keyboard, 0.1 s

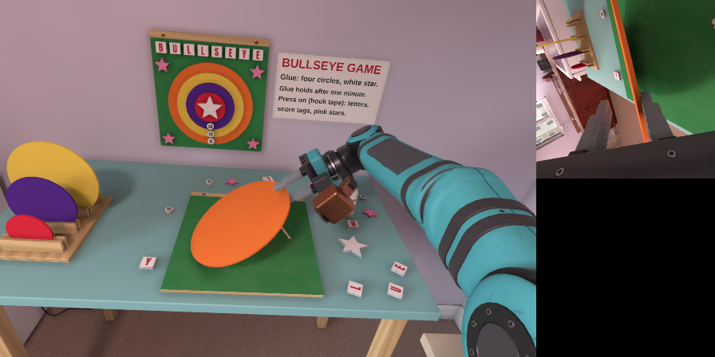R 71 430 649, -82 57 -8, 57 82 5, 36. Camera 600, 4 52 86, 100 -8 0

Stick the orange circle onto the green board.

> d1 f2
